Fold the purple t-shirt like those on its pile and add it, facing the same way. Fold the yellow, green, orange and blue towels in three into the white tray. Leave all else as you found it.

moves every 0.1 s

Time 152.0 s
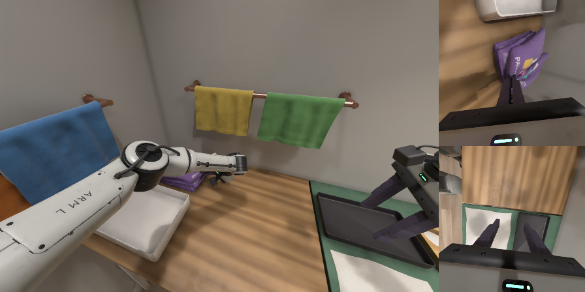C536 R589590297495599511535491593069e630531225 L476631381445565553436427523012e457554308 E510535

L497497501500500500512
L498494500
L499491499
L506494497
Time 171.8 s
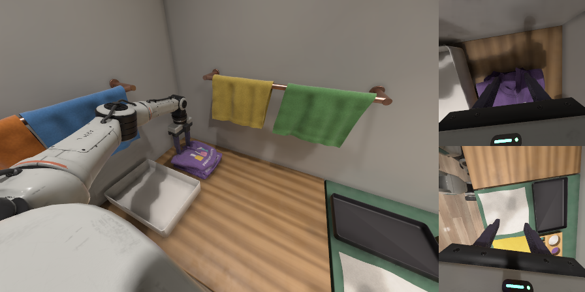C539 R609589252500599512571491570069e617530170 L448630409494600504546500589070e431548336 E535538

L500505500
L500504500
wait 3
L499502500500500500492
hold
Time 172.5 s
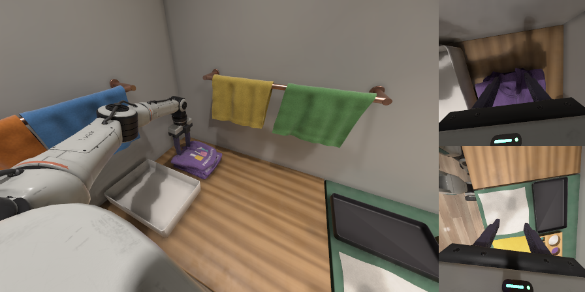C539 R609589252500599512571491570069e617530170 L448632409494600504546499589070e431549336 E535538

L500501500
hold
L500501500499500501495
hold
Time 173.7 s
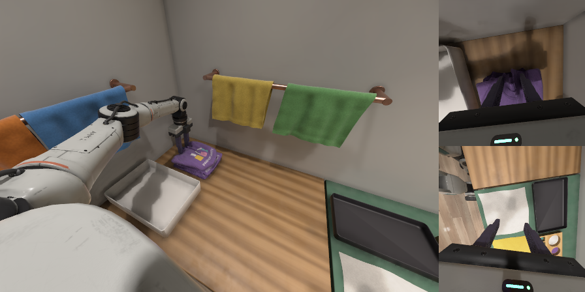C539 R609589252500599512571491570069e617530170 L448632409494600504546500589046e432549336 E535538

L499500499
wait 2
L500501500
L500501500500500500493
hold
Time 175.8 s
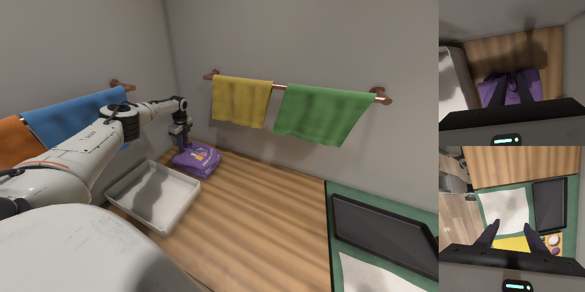C539 R609589252500599512571491570069e617530170 L448631409494600503547500589027e433549336 E535538

L500501500500500500500
hold
hold
L500500499500500500495
hold
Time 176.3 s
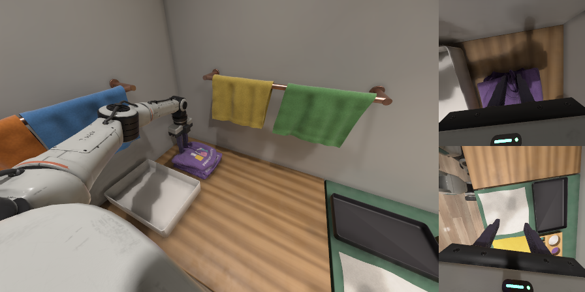C539 R609589252500599512571491570069e617530170 L448631409494600503546500589028e432549336 E535538

L500500500500500500493
L500500500500500500504
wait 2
L500501500500500500495
hold
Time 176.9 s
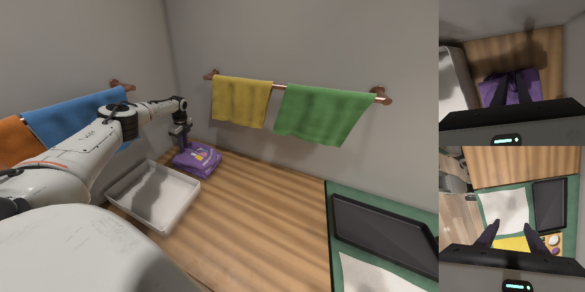C539 R609589252500599512571491570069e617530170 L448631409494600504546500589022e432549336 E535538

L500500500500500500493
L499500500500500500504
hold
hold
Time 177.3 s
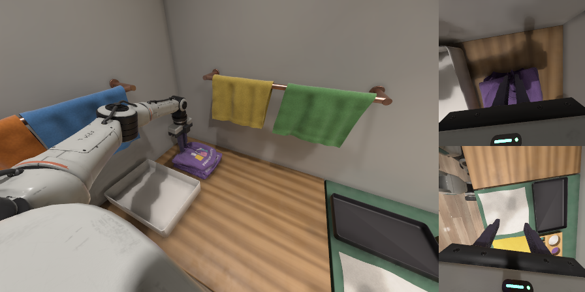C539 R609589252500599512571491570069e617530170 L448631409494600504546500589016e431549336 E535538

L500501500499500500494
hold
L500500500500500500500
L500500500500500500504
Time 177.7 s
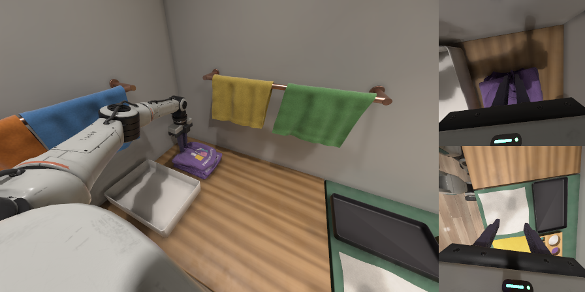C539 R609589252500599512571491570069e617530170 L448631409494600503546500589015e432549336 E535538

hold
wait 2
L500501500500500500492
hold
hold
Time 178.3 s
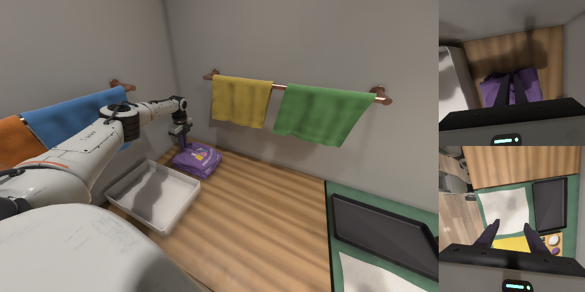C539 R609589252500599512571491570069e617530170 L448631409494600503546500589012e433549336 E535538

hold
hold
L500500500500500500497
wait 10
L500494499501500501500
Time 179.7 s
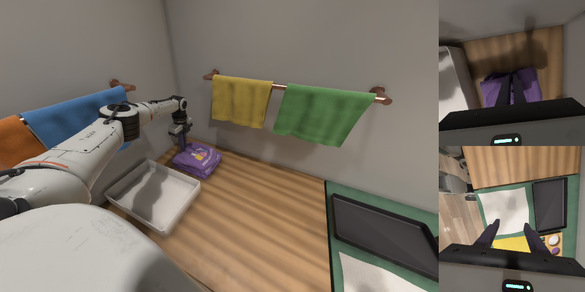C539 R609589252500599512571491570069e617530170 L448631409494600503546500589007e433549336 E535538

L501487498502500501500
L501483498503500500500
L502482498503500500500
L503481497503501501500e486486498
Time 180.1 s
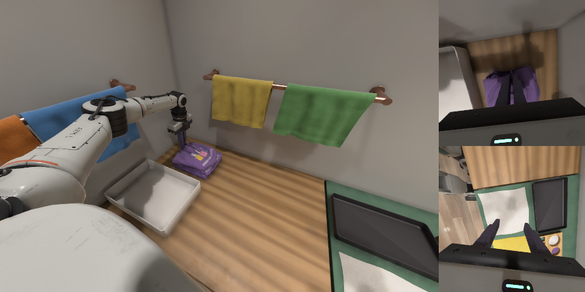C539 R609589252500599512571491570069e617530170 L448624408493599507546497589007e425544335 E535538

L504480497504501502500
L505480496505500503500
L505481496506500503500
L506482496506501503500
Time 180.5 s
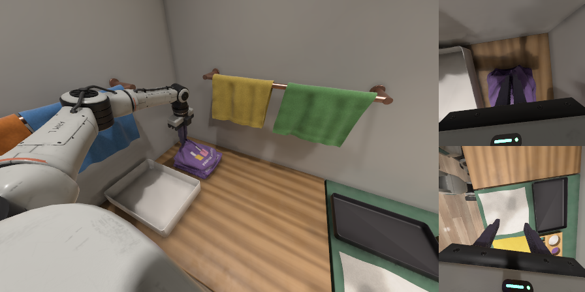C539 R609589252500599512571491570069e617530170 L451615407489598515547492588007e419538333 E535538

L507483495505501503500
L508485495505501502500
L507488496504501502500
L504493498502500501500
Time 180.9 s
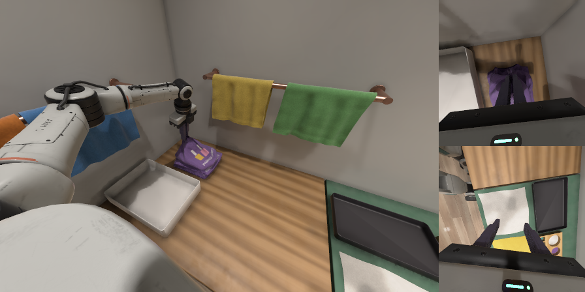C539 R609589252500599512571491570069e617530170 L454608405485596523549487586007e416536332 E535538

hold
hold
hold
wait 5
L501499499
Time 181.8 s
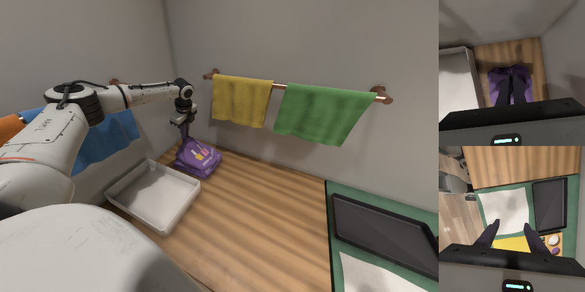C539 R609589252500599512571491570069e617530170 L454608404485596523549487586007e416536332 E535538

L504493497502501500500
L508487495503501500500
L511485493504501501500
L512486492504501501500
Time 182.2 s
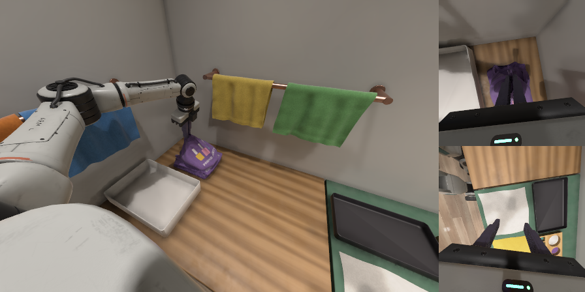C539 R609589252500599512571491570069e617530170 L458602402485595528550483585007e414534331 E535538

L512486492504501501500
L513486491503501501500
L514486491504501501500e501492500
L515487491504501500500
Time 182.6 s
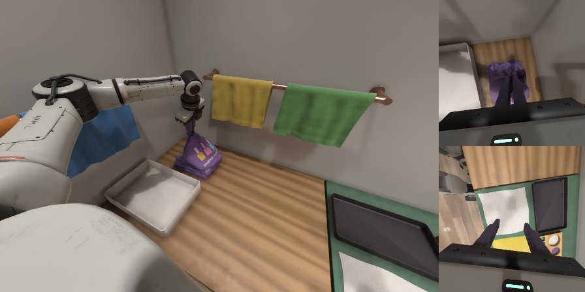C539 R609589252500599512571491570069e617531170 L464597398484592534552478583007e414533331 E535538

L516490491504501500500
L517491491504501501500
L518492491504501501500
L519493490503501501500
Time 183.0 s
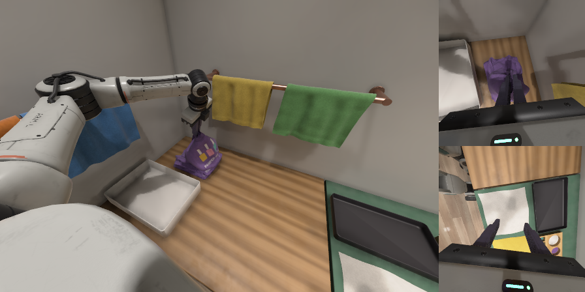C539 R609590252500599512571491570069e617530170 L471593394483590540553474581007e416531331 E535538

L521494489503501501500
L522495489503501501500
L523496488502501501500
L524496488502501500500e516494504
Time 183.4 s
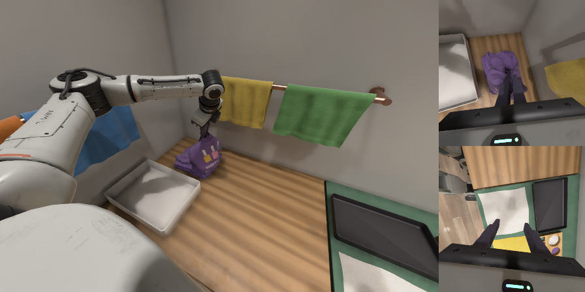C539 R609590252500599512571491570069e617530169 L482591388483588544555472579007e422530333 E535538

L524497488503501501500e518494504
L524497487503501501500e519495504
L524499488502501501500
L524500488
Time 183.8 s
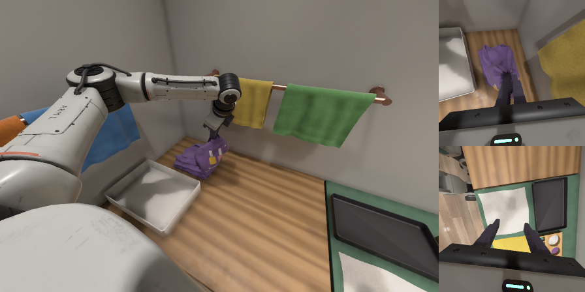C539 R609590252500599512571491570069e617530170 L492590383482586547556470577007e430527335 E535538

L523503488500500501500
L523506488500499501500
L524509488499499501500
L523511488499500501500
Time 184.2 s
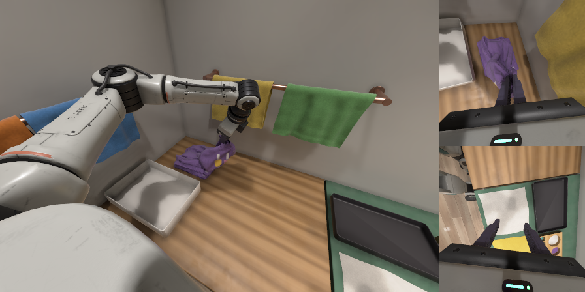C539 R609590252500599512571491570069e617530170 L501592378480586546555471578007e441528336 E535538

L523514489499500501500
L523515489499499501500
L522516489499499501500e527505499
L520516490500500501500e525504498
